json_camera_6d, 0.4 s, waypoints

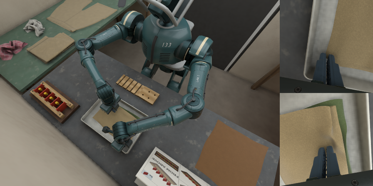R -151 100 811, 5 49 87, 57 -73 38, 4. L -80 266 713, -2 55 83, 58 -67 46, 4. Base. Camera 1576, -4 -49 -87
{"right": {"position": [-0.151, 0.100, 0.811], "rotation": [-0.820, -0.478, 0.315, 0.570, -0.729, 0.379], "gripper": 0.004}, "left": {"position": [-0.080, 0.266, 0.713], "rotation": [-0.817, -0.490, 0.306, 0.577, -0.674, 0.461], "gripper": 0.004}, "base": [0.000, 0.000, 0.000]}

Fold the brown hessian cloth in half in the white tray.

{"right": {"position": [-0.160, 0.075, 0.767], "rotation": [-0.820, -0.478, 0.315, 0.570, -0.728, 0.380], "gripper": 0.023}, "left": {"position": [-0.065, 0.223, 0.673], "rotation": [-0.816, -0.486, 0.311, 0.578, -0.685, 0.444], "gripper": 0.025}, "base": [0.000, 0.000, 0.000]}
